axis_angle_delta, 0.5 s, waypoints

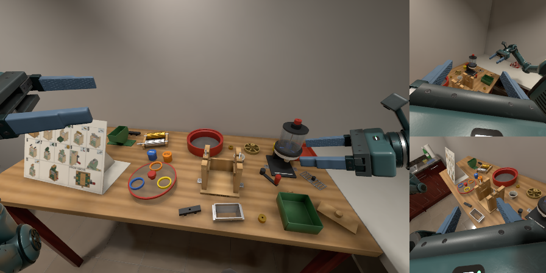R 430 -191 1206, 41 80 -45, 88 -48 -5, 82. L 328 232 1353, 55 -83 -7, -83 -54 -12, 110. Base. Camera 117 12 1437, 82 11 -56, 14 -99 0

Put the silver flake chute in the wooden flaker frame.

right position: 0.0 8.4 -11.6; rotation: -0.84 0.12 0.53 31.1
left position: 0.0 0.0 0.0
base: 0.0 0.0 0.0
